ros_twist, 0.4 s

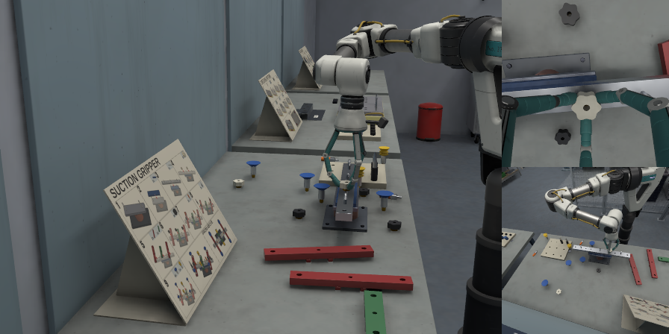R 286 -279 128, 3 2 -100, 86 50 4, 26, tips 0 -18 197, 17 11 198, -17 11 198. Base. Camera 907 1117 603, -24 -93 -27, -97 25 0

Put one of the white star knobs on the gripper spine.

twist: {linear: {x: 0.003, y: 0.002, z: -0.008}, angular: {x: -0.03, y: 0.04, z: 0.00}}
gripper: {position: 0.060}
thumb: {thumb_x: 0.000, thumb_y: 0.000, thumb_z: 0.000}
index: {index_x: 0.000, index_y: 0.000, index_z: 0.000}
middle: {middle_x: 0.000, middle_y: 0.000, middle_z: 0.000}
cmd_vel: {linear: {x: 0.000, y: 0.000}, angular: {z: 0.000}}
